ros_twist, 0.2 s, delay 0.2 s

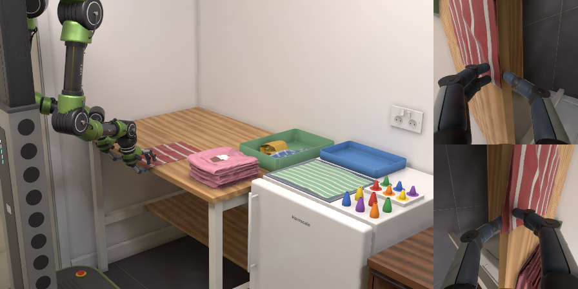R 397 -93 0, 73 19 -66, 64 16 76, 20, tips 0 -8 146, 12 19 147, -12 39 147. L 391 83 0, 73 -18 -66, -64 16 -75, 21, tips 0 5 144, 12 -34 146, -12 -32 146. Base. Camera -856 -2229 956, 57 75 -33, 80 -61 0

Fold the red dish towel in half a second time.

right_twist: {linear: {x: 0.000, y: -0.001, z: -0.006}, angular: {x: 0.00, y: 0.00, z: 0.00}}
right_gripper: {position: 0.010}
right_thumb: {thumb_x: 0.000, thumb_y: 0.007, thumb_z: 0.000}
right_index: {index_x: 0.000, index_y: -0.011, index_z: 0.003}
right_middle: {middle_x: 0.000, middle_y: 0.000, middle_z: 0.000}
left_twist: {linear: {x: 0.000, y: 0.000, z: 0.000}, angular: {x: 0.00, y: 0.00, z: 0.00}}
left_gripper: {position: 0.016}
left_thumb: {thumb_x: 0.000, thumb_y: 0.000, thumb_z: 0.000}
left_index: {index_x: 0.000, index_y: 0.006, index_z: 0.001}
left_middle: {middle_x: 0.000, middle_y: 0.012, middle_z: 0.001}
cmd_vel: {linear: {x: 0.000, y: 0.000}, angular: {z: 0.00}}
